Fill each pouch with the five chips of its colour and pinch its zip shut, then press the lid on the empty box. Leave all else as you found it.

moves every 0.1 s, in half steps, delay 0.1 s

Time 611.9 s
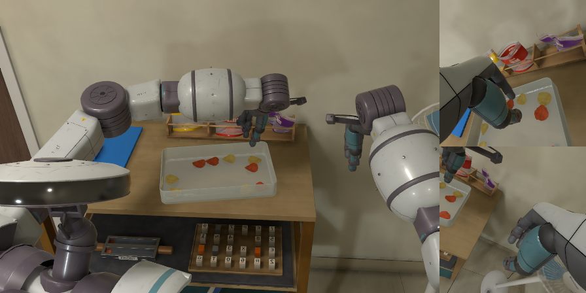C535 R574677486500600500519500598031t522532653i530584655m506583654e584659353 L513700544485599498541504409013t522465653i523418655m509446592e417646505

L517526448478474505500e548522479
R500498502 L514540452485480504500e535522484
L514566444491488504500e527530490
L512572458495494503500e515536496
L507570481496496501500e512540501
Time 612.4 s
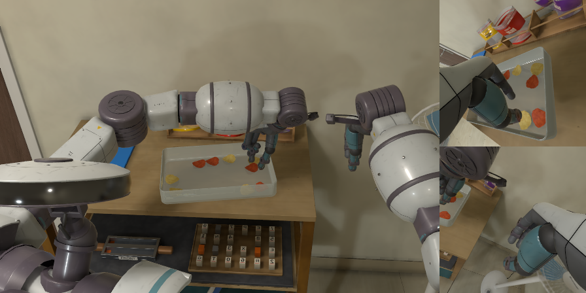C535 R574677486500600500519500598031t522532653i530584655m506583654e584660352 L517712527482597482556495417013t522465653i523418655m509446592e428650500

L501542496e501522502
L498516500
hold
hold
hold
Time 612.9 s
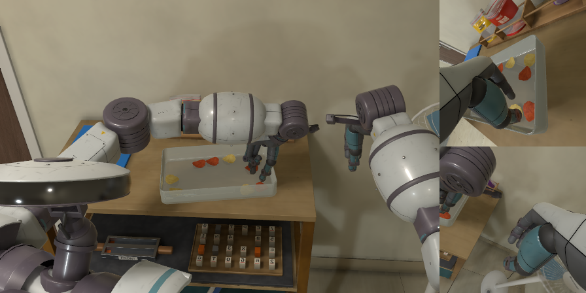C535 R574677486500600500519500598031t522532653i530584655m506583654e583660352 L518719526482596480557494418013t522465653i523418655m509446592e429656500

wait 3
R500500500
L500500500
hold
hold
L506524499
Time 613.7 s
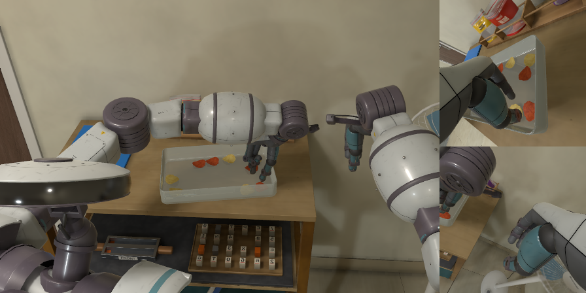C535 R574677486500600500519500598031t522532653i530584655m506583654e584660352 L518719526482596480557494418013t522465653i523418655m509446592e429656500

L513546499
L511550498
L506534499
R500500500 L500516500
hold
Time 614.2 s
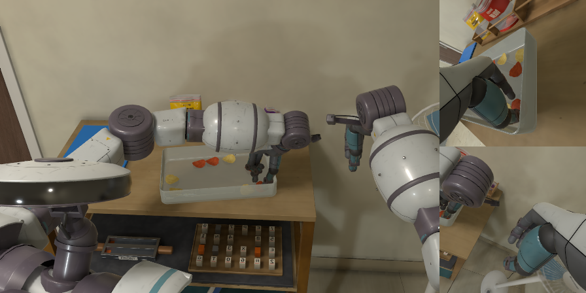C535 R575677486500600500519500598031t522532653i530584655m506583654e584660352 L520728526482596480557494418013t522465653i523418655m509446592e431661500

hold
hold
L503502497503500503500t499499500i500503500
L503500495507500506500t500495500i501506500
L506500493i501507500
